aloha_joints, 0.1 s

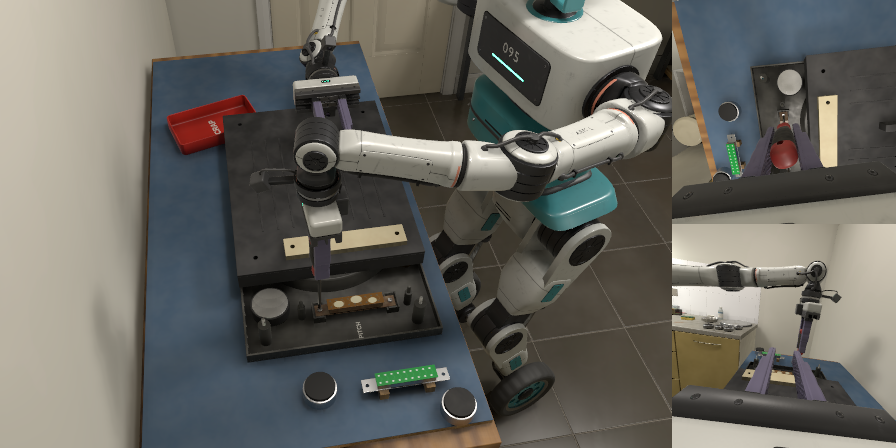R joints 92 58 -109 110 26 25 -124, 490 -28 226, 27 96 -5, 96 -27 0, 32. L joints 100 13 -91 41 -85 99 15, 624 176 167, 0 0 -100, -22 -98 0, 33. Torso joints 364. Base. Camera 901 807 1020, -30 -61 -74, -90 43 1
[1.744, 0.235, -1.581, 0.709, -1.486, 1.721, 0.257, 0.26, 1.608, 1.006, -1.905, 1.922, 0.448, 0.434, -2.172, 0.25, 0.364, 0.000, 0.000, 0.000]

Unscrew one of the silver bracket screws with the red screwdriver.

[1.740, 0.237, -1.572, 0.710, -1.496, 1.722, -0.258, 0.14, 1.607, 1.006, -1.905, 1.922, 0.448, 0.435, -2.172, 0.25, 0.364, 0.000, 0.000, 0.000]
